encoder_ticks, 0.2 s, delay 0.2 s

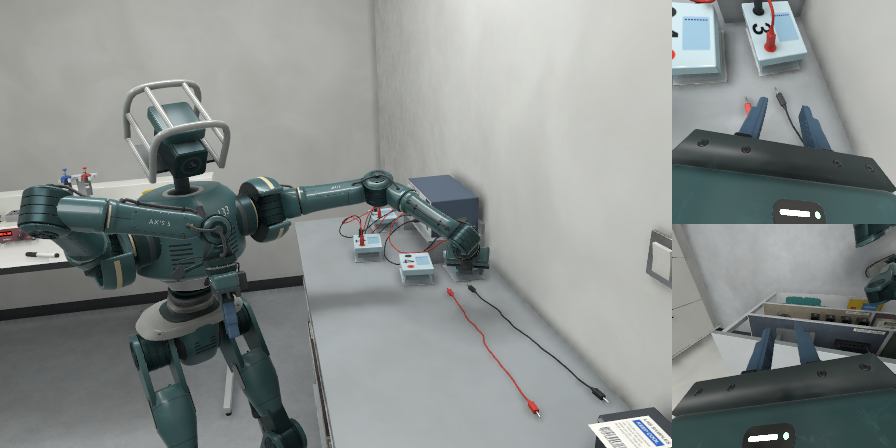R joints 131 24 -116 114 107 -73 7, 414 -82 193, 26 -8 -96, -93 26 -27, 30. L joints 104 61 -126 63 70 -97 -55, 418 646 90, -39 58 -71, 83 56 0, 45. Torso joints 369. Base. Camera 1348 -462 765, -77 54 -34, 59 80 -6
3544,2325,732,3348,3262,1221,2123,30,3237,2743,612,2769,2846,939,1419,45,369,0,0,2048

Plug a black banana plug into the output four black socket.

3544,2324,732,3348,3262,1221,2123,30,3157,2732,622,2697,2871,986,1436,45,369,0,0,2048
